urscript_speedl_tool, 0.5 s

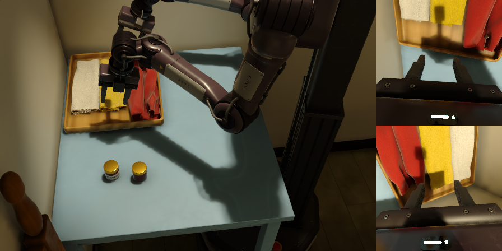R -207 890 1148, -42 91 -5, -90 -42 -5, 58. L -223 909 902, -26 97 2, 96 26 13, 55. Base. Camera 1039, 0 75 66, 100 0 0

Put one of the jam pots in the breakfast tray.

speedl(in_tool([0.028, -0.040, -0.057, -0.01, 0.00, 0.04]), a=5) # right
rq_move(101) # right
speedl(in_tool([-0.146, -0.015, 0.002, -0.22, 0.07, 0.01]), a=5) # left
rq_move(117) # left
set_base([0.000, 0.000, 0.000])
